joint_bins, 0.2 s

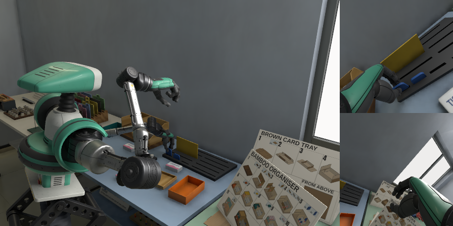R joints 88 74 -16 134 76 -98 46, 399 -268 1255, 50 0 -87, 87 1 50, 18, tips 15 30 124, 24 63 125, 7 63 125, -10 41 66, -21 39 59. L joints 52 22 -42 87 10 -80 51, 644 144 812, 8 2 -100, -96 -25 -8, 1, tips 15 -36 124, 24 -53 125, 6 -53 125, -10 -41 57, -22 -41 52. Torso joints 205. Base. Camera -198 -1226 1605, 50 80 -33, 85 -52 1

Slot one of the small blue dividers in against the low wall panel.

128 128 128 128 128 128 128 49 128 128 128 128 128 128 128 128 128 128 128 128 128 128 128 130 131 133 135 128 116 130 0 128 128 128 128 128 128 128 128 128 128 127 127 128 127 127 128 128 128 128
